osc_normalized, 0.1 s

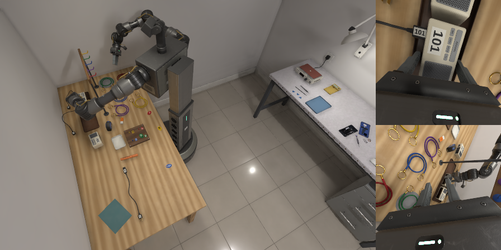R 520 85 288, -33 66 -68, -31 60 73, 35. L 540 488 33, 31 -14 -94, -43 -90 0, 86. Base. Camera -763 873 1450, 30 -47 -83, -81 -58 3

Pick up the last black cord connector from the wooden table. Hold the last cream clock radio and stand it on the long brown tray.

[0.000, 0.000, 0.000, 0.000, 0.000, 0.000, 0.37, 0.000, 0.001, 0.055, 0.000, 0.000, 0.000, -0.56, 0.000, 0.000, 0.000]
